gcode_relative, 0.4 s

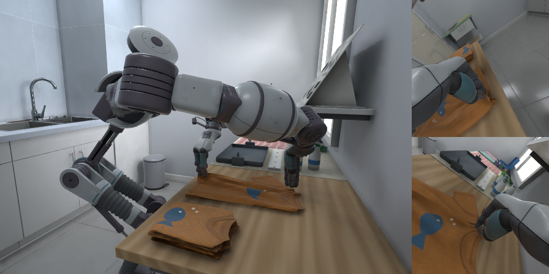R 728 -386 50, 2 2 -100, 28 96 2, 0, tips 19 54 151, 31 64 154, 5 64 153. L 415 -289 50, 0 -1 -100, 29 96 -1, 0, tips 20 -48 153, 30 -62 155, 7 -63 154. Base. Camera 430 -1160 358, 0 98 -19, 100 1 1

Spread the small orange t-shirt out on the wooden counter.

T1 G91 G1 X-0.5 Y-2.8 Z4.0
T1 M100 (thumb) -0.1 7.5 -2.1
T1 M100 (index) 0.0 -4.4 -1.6
T1 M100 (middle) 0.9 -2.9 -0.3
T2 G91 G1 X-1.1 Y-2.0 Z3.0
